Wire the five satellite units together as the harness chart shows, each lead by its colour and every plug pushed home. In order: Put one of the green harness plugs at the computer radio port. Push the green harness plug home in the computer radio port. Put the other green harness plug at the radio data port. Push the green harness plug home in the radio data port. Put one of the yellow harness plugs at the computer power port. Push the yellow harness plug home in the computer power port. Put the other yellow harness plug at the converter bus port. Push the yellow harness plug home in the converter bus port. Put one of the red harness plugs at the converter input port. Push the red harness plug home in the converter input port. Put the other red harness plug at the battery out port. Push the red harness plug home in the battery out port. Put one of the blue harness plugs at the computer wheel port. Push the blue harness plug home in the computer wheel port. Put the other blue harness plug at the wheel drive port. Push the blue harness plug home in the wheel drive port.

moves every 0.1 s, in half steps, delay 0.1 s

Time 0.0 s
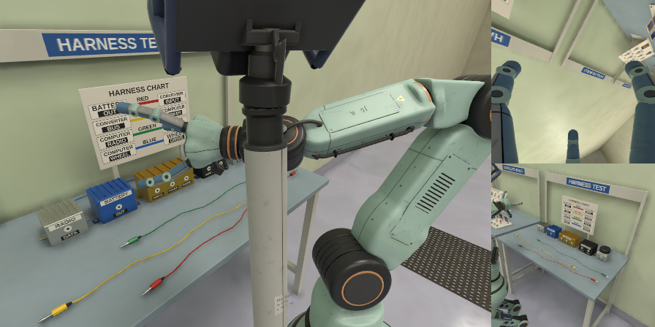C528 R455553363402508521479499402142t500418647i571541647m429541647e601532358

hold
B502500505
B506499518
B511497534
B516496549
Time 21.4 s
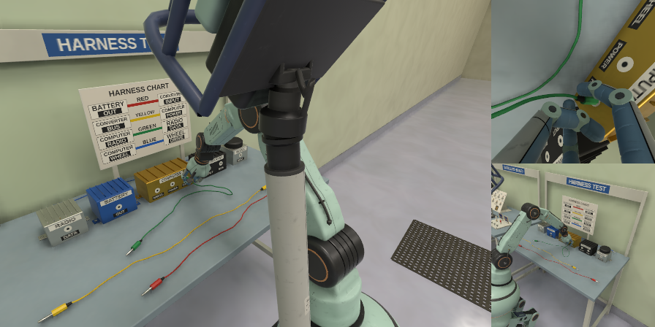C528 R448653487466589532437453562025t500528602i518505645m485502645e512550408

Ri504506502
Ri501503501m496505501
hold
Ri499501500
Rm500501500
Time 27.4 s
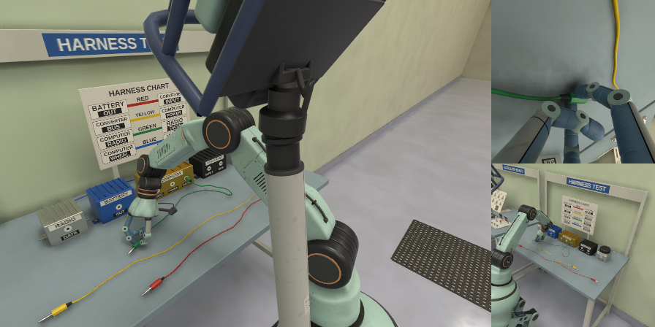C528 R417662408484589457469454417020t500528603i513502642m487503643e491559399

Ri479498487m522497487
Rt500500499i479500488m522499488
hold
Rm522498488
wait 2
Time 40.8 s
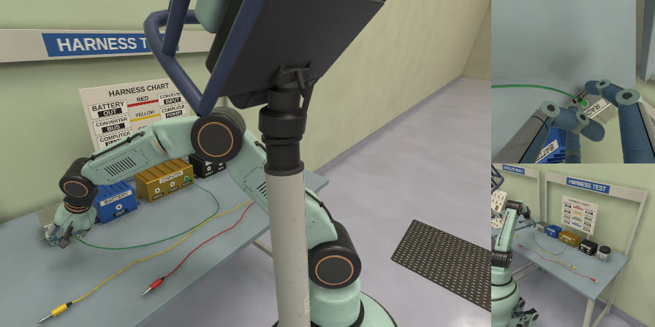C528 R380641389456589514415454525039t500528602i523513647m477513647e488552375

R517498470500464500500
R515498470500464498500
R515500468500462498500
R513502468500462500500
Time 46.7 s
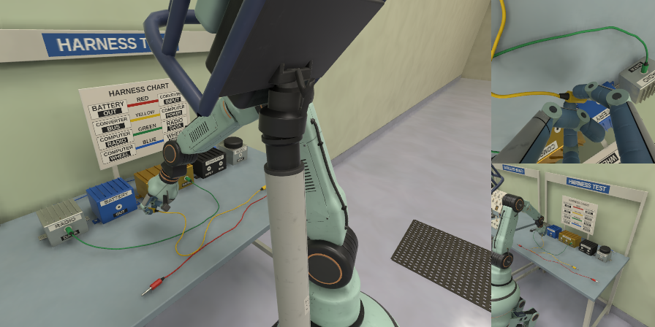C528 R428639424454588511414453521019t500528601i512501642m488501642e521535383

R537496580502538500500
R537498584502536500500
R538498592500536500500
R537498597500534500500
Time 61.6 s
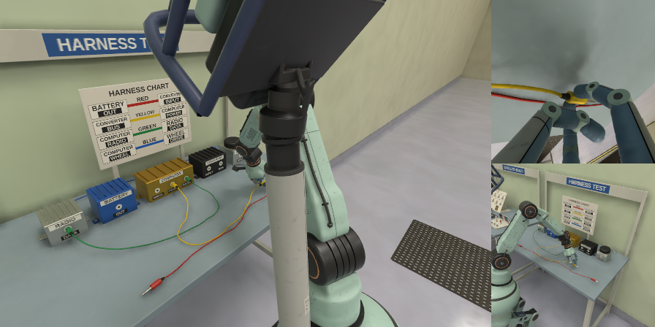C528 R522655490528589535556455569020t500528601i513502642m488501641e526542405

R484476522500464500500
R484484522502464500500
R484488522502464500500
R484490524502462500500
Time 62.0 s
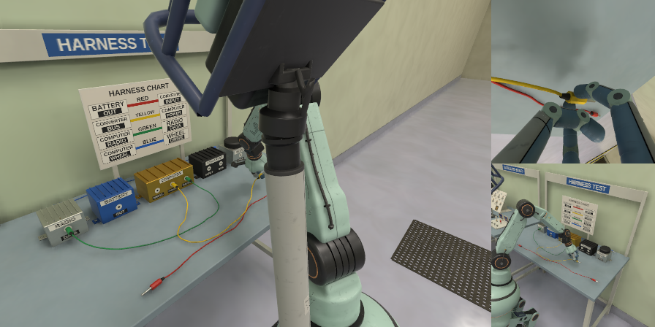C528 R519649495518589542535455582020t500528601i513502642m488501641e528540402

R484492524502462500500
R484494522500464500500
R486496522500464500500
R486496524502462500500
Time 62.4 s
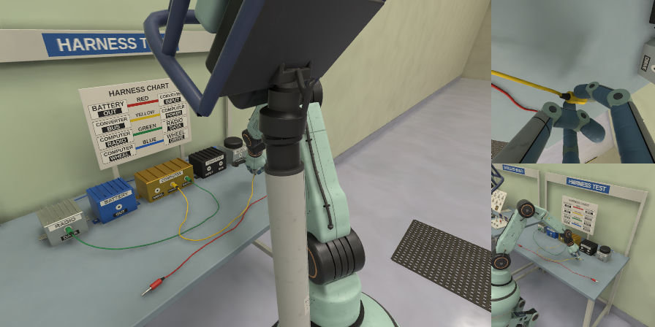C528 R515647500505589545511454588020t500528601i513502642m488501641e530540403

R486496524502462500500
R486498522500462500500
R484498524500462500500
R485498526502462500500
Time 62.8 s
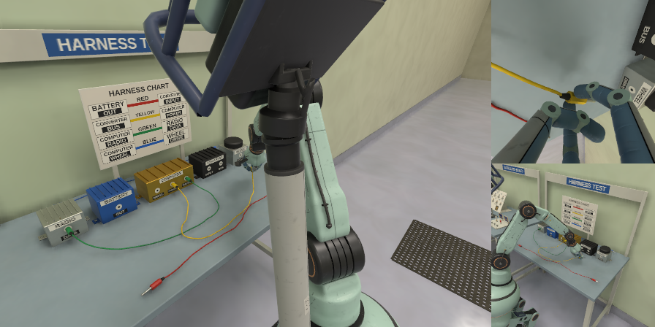C528 R512647505492589545486454588020t500528601i513502642m488501641e531541406

R482498524502462500500
R483498526502462500500
R483498528502462502500
R481498530502462502500
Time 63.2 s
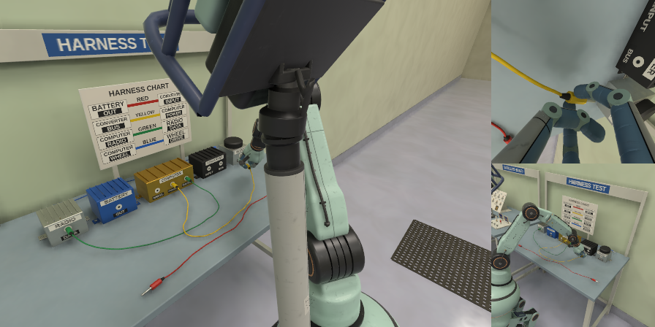C528 R508646510480588542462453580020t500528601i513502642m488501641e532544411

R479498530502462500500
R477500533500464500500
R475500533500468500500
R473500533502474500500
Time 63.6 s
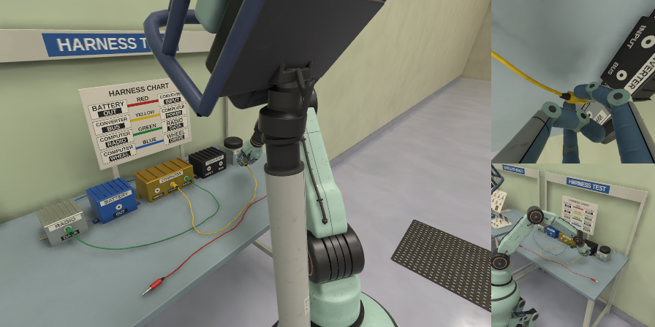C528 R503646517469588535442453566020t500528601i513502642m488501641e532549418

R475500531502482500500
R486500518
R494500505500498502500
hold
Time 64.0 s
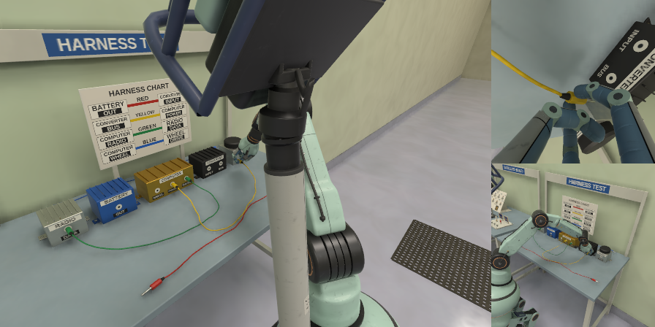C528 R498646523464588531433453557020t500528601i513502642m488501641e532555424

hold
R487514489
R469528477
R457530478
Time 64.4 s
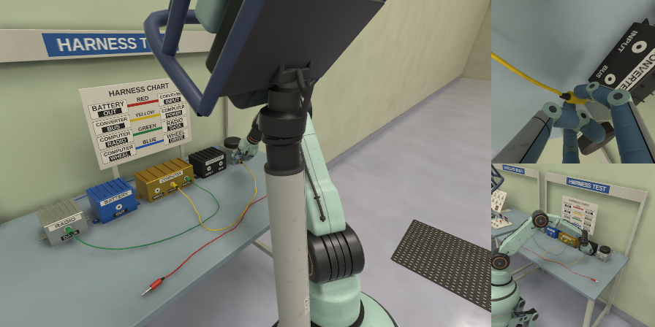C528 R497647522463588531433452557020t500528601i513502642m488501641e531555424

R453528489
R460520502
R471508511
R481502514
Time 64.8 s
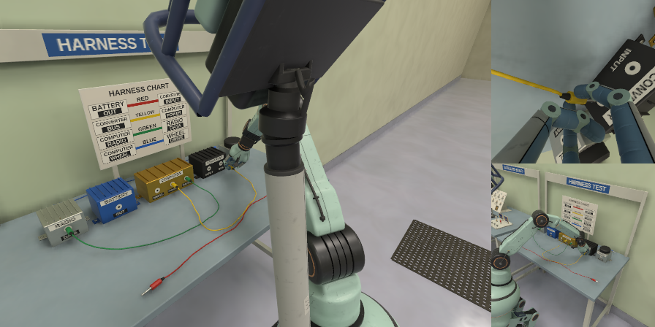C528 R487653520464588531433452557020t500528601i513502642m488501641e527557425

R485500514
R489500511
R489500509
R487500511
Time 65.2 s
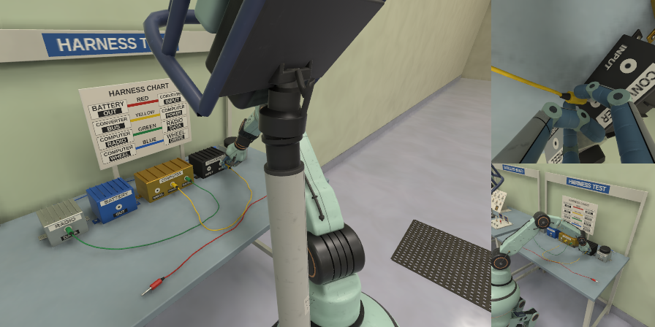C528 R484653522464588531433452557020t500528601i513502642m488501641e526559427

R485500514
R484500516
R484500516
R487500511
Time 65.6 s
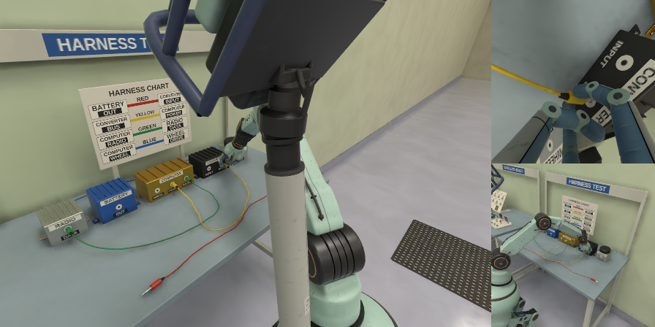C528 R481653525464588531433452557020t500528601i513501641m488500640e524562429

hold
R496500504
hold
Rt500500499i497503497m501503499
Ri508507498m492507498
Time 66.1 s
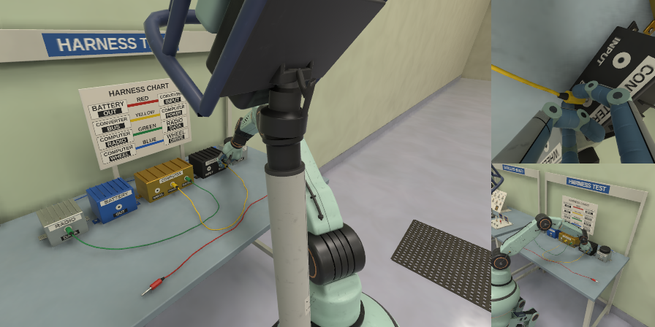C528 R480653526464588531433452557020t500528601i513500641m488498640e524563429

hold
Rt500500501i508508498m493508498
Rt500500502i511509503m488510504
Ri505506506m494507506
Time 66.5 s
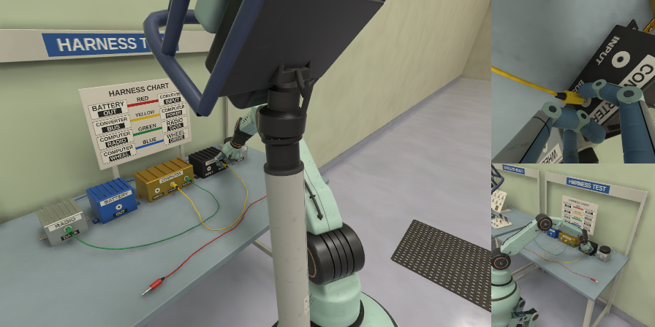C528 R479653527464588531433452557030t500528601i520507638m481505638e524564430

Ri499502505m500504505
Ri497501504m503502504
Ri498501503m502501503
Rm500501503
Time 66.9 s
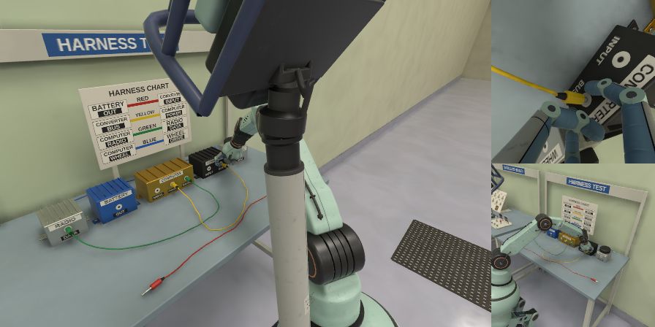C528 R479653527464588531433452557038t500528602i523512644m477512644e524563430

hold
hold
R511500489498504498500
R522500478498508496500
R525498475498510496500
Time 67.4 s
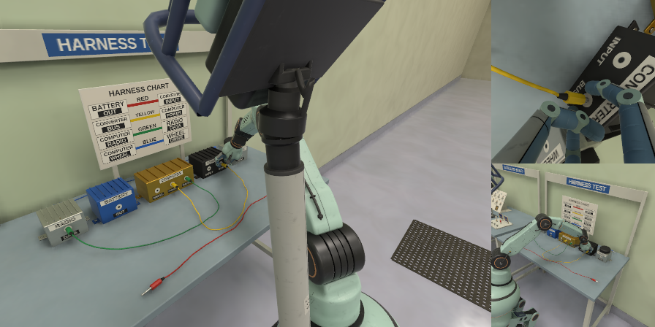C528 R480654526464588531433453558038t500528602i523513646m477513647e524563429

R524500477496508496500
R515500486
hold
R500500500500502500500
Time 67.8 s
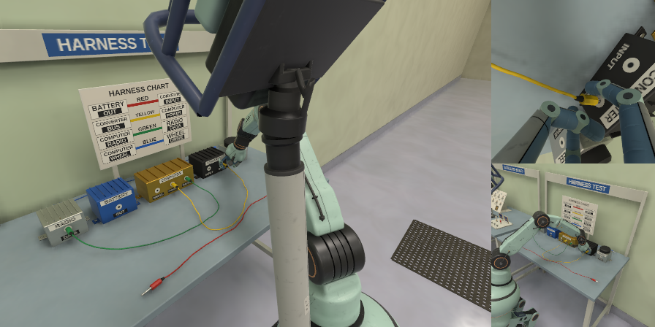C528 R485653521468589531436455562038t500528602i523513646m477513647e525558426

hold
hold
R500500500i492495500m509495500
Ri491495502m510495502
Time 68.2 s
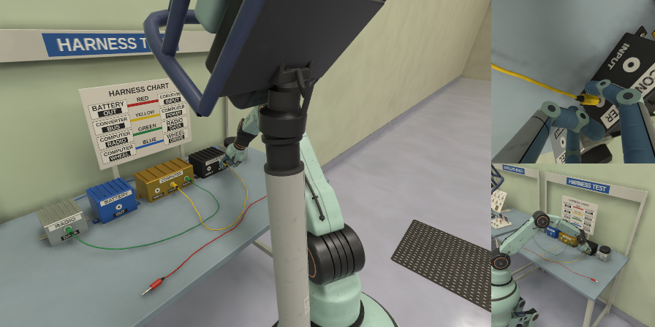C528 R485653521468589531436455563038t500528602i523513646m477513647e525558426

Ri491495501m510495501
Ri488493499m512493498
Ri489494497m510494497
hold
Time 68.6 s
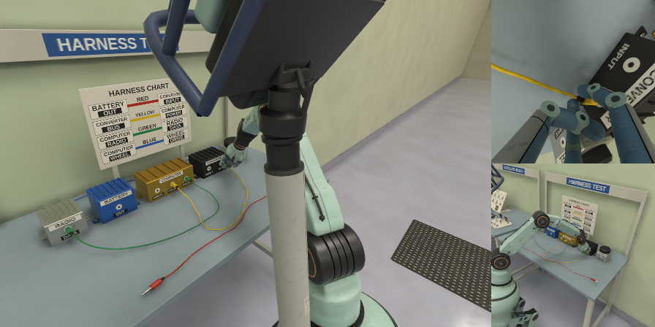C528 R485653521468589531436455563020t500528602i511506647m490506647e525558426

Ri492496497m507497497
Ri488494495m510496496
Ri484493493m513495494
Ri482492490m516494491
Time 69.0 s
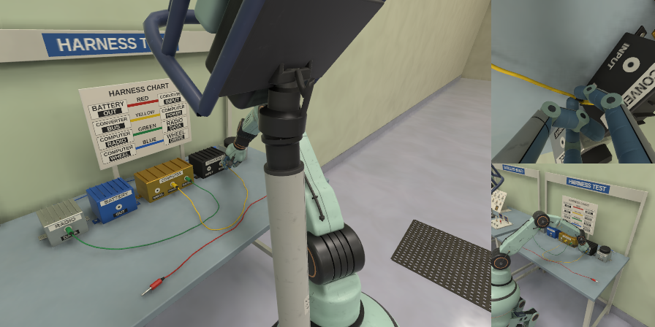C528 R485653521468589531436455563016t500528602i509504647m491504647e525558426

Rt500500499i480492487m519494489
Ri479493487m522494487
R500500500
R494500505
R487502511
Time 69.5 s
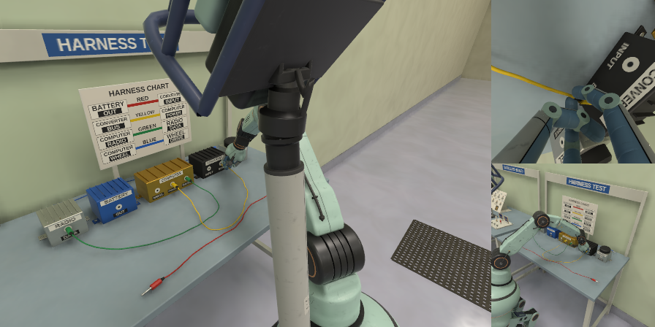C528 R485653521468589531436455563014t500528601i508502647m492502647e525558426

R484502516
R480502518t500500501i494508498m505508499
R476502521i492515499m507516500
R476502523i494516500m505517502
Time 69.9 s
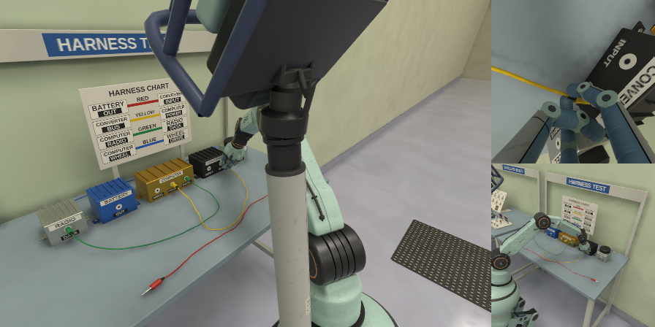C528 R482653524468590531436456563016t500528602i509495644m491495644e524561428

R480498518i494516501m505517502
Rt500500499i492515500m506517501
R496496502i491515501m506517502
R502496498
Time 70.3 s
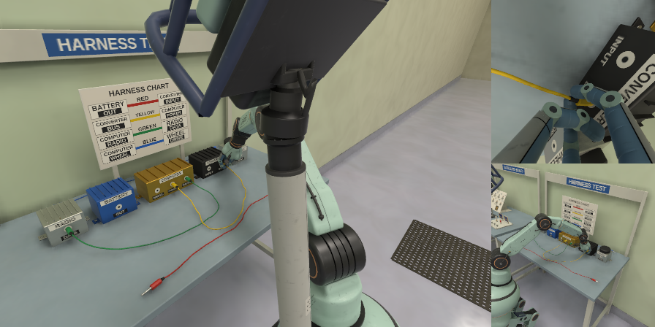C528 R481654525469590531436456563014t500528602i509500645m492500645e523563429

R507496493
R511496489
hold
R502494498t500500501i494489494m506489494
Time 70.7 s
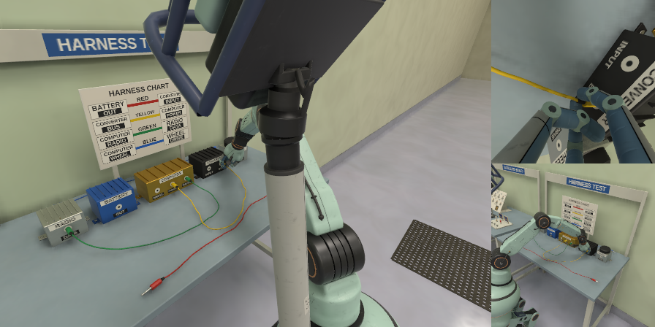C528 R483654523468590531436456563022t500528601i509511649m491511649e524561427

Ri493485492m508485492
Rm507486493
Ri495495496m504496496
Ri510505499m491506499
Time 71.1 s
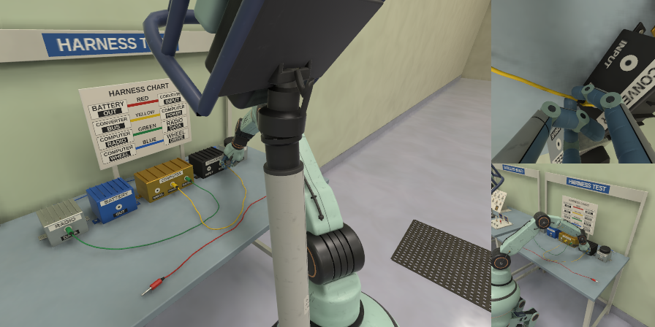C528 R483654523468590531436455563013t500528602i508501645m493499644e524560427

Ri509506500m492508500
Rt500500499i508507499m493509499
Ri512509501m489510501
Ri508507502m489508503
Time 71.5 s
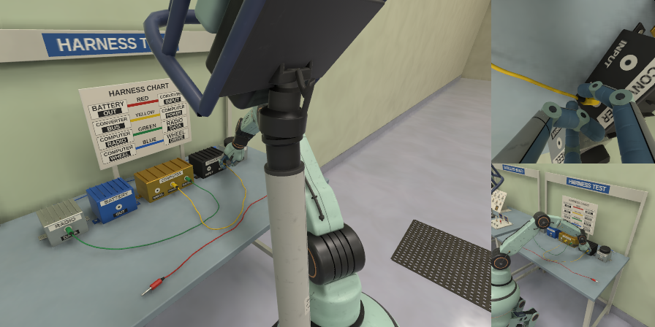C528 R483653523468589531436455563025t500528602i517507645m486507643e524560427

Rt500500501i505505502m492505503
Ri501502501
hold
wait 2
R513474491
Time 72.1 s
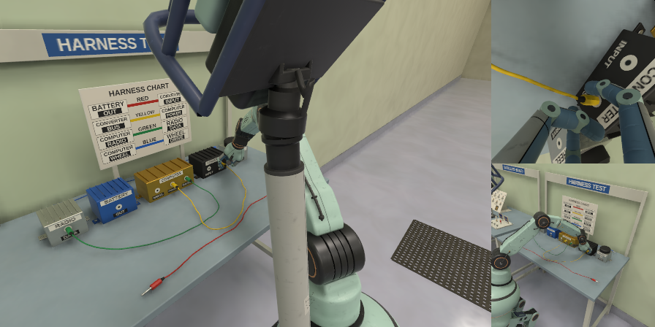C528 R483653523468589531436455563038t500528603i523513646m477513646e524560427

R530450481500504500500
R551448472500516500500
R567458469500530500500
R571472470500536500500
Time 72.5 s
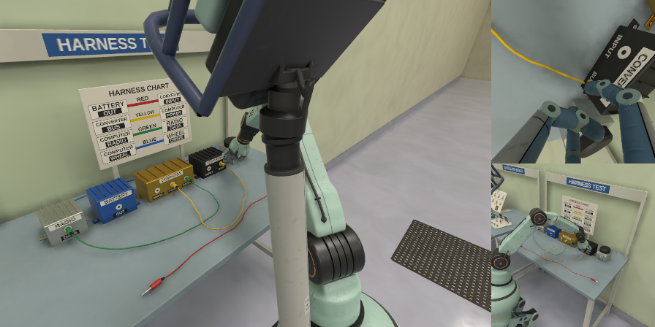C528 R492644518471589534442455568038t500528603i523513646m477513646e527553421

R568484479498538500500
R563492485498538498500
R559496492500538498500
R556496494500538498500
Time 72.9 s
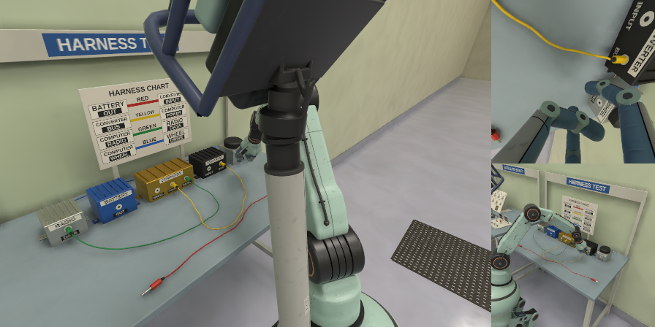C528 R506641514481589541463455582038t500528603i523513646m477513646e531545412

R554498498500538500500
R553500502500538500500
R553502504500538498500
R549502505500538498500
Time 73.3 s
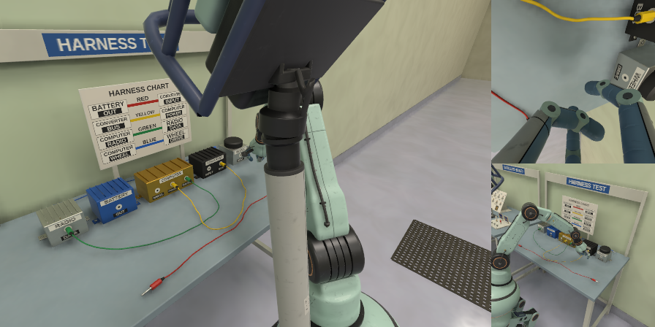C528 R519640514494589545488455588038t500528603i523513646m477513646e533543410

R549502507500538500500
R551502509500538500500
R553504508500538500500
R553506510500538500500
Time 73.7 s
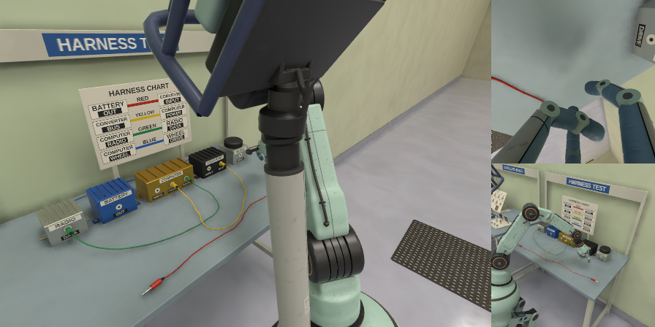C528 R530641515507589545514455588038t500528603i523513646m477513646e534543410

R556508512500538500500
R560510514500538498500
R562514515500538498500
R564520515502536500500
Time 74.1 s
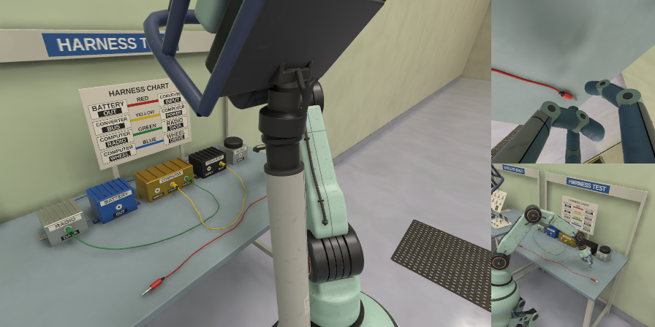C528 R544643518520589540539455581038t500528603i523513646m477513646e535545414

R568526515502532500500
R560530512500524500500
R547532507500514498500
R524520501500506498500
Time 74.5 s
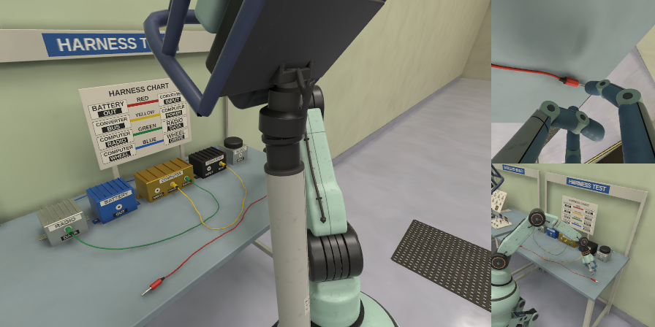C528 R558649520528589536555455570038t500528603i523513646m477513646e538550421

R508506499
hold
hold
R503520506
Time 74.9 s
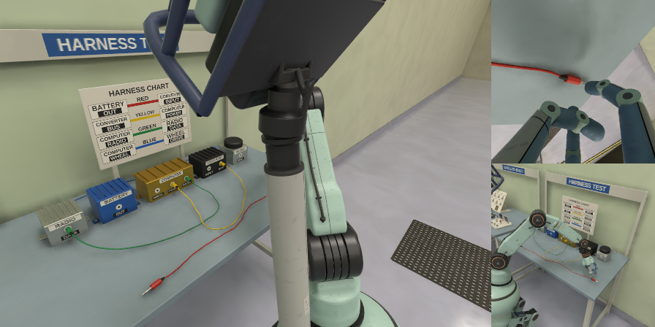C528 R560651520529589535556455570038t500528603i523513646m477513646e539551422

R505538510500498500500
R505542510
R502536504
R500530502
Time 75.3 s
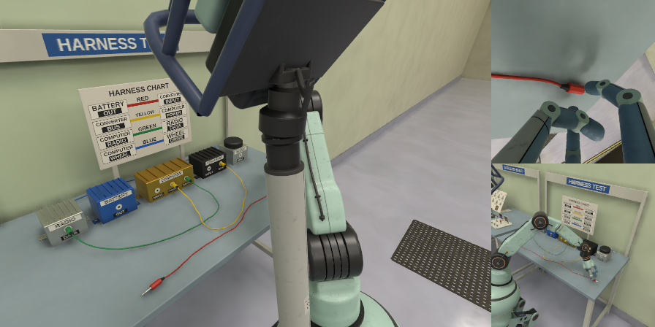C528 R561658522528589535555455570038t500528603i523513646m477513646e540554426

R500524500
R500514500
hold
hold
